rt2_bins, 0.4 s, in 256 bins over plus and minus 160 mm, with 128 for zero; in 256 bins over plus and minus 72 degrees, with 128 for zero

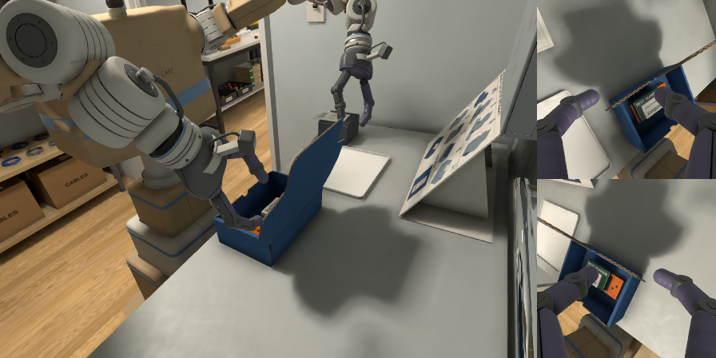R 546 -182 244, 20 57 -79, 36 -80 -48, 54, tips 0 -36 146, 0 35 146. L 551 164 244, 21 -57 -79, -38 -79 47, 55, tips 0 36 146, 0 -35 147. Base. Camera 799 -472 525, -52 66 -54, 81 57 -8

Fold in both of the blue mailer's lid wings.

0 123 159 101 128 127 129 144 128 128 128 128 128 128 119 100 96 129 129 130 144 128 128 128 128 128 128 128 128 128
